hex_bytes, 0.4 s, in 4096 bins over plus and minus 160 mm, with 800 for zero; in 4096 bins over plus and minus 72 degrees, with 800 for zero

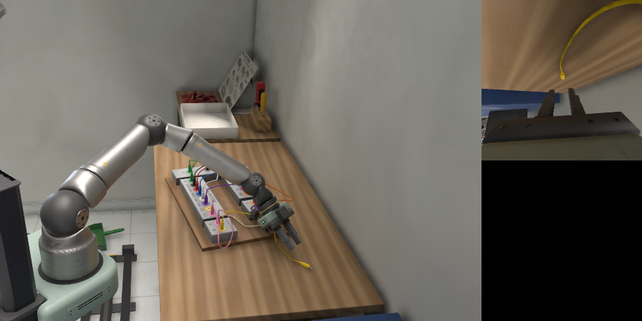R 209 874 1252, 60 65 -46, 65 -5 76, 26. Base. Camera 1805, 2 43 90, 100 -5 0

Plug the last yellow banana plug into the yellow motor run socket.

8028198538157F47A7C2C800800800
